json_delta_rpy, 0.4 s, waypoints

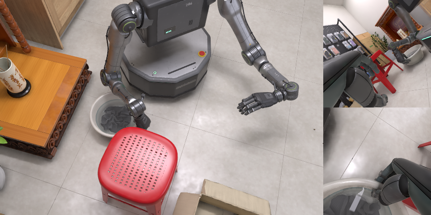R 347 -361 88, -45 -33 -83, 65 52 -56, 0, tips 18 47 148, 26 61 148, 6 65 149, -15 61 144, -32 62 130. L 630 153 308, -2 -64 -77, 23 74 -63, 62, tips 18 -15 148, 25 -96 149, 5 -96 149, -15 -96 145, -33 -98 130. Camera 1066 -604 1685, -41 23 -88, 45 89 3

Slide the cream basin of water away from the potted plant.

{"right": {"position": {"x": 62.9, "y": 30.9, "z": 1.3}, "rotation": {"roll": -0.6, "pitch": 0.5, "yaw": -17.6}, "thumb": {"thumb_x": 6.0, "thumb_y": 40.0, "thumb_z": -22.0}, "index": {"index_x": -2.0, "index_y": -13.0, "index_z": -6.0}, "middle": {"middle_x": 0.0, "middle_y": -13.1, "middle_z": -6.4}, "ring": {"ring_x": 0.4, "ring_y": -2.9, "ring_z": -1.1}, "little": {"little_x": 0.1, "little_y": 0.0, "little_z": 0.0}}, "left": {"position": {"x": -0.1, "y": -0.3, "z": 0.3}, "thumb": {"thumb_x": 0.1, "thumb_y": 0.1, "thumb_z": 0.0}, "index": {"index_x": 0.0, "index_y": -0.9, "index_z": 0.2}, "ring": {"ring_x": 0.0, "ring_y": -0.3, "ring_z": 0.0}}}
